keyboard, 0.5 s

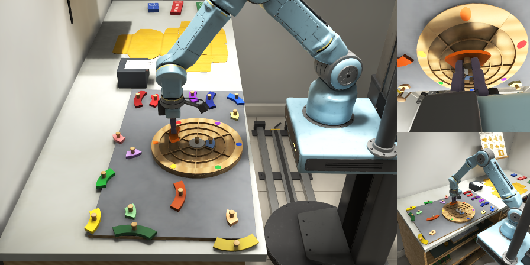R -75 767 1082, 0 100 -1, -7 1 100, 13. Base. Camera 859, 0 58 81, 100 0 0

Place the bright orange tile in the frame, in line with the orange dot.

> a1 f15 w4 x13
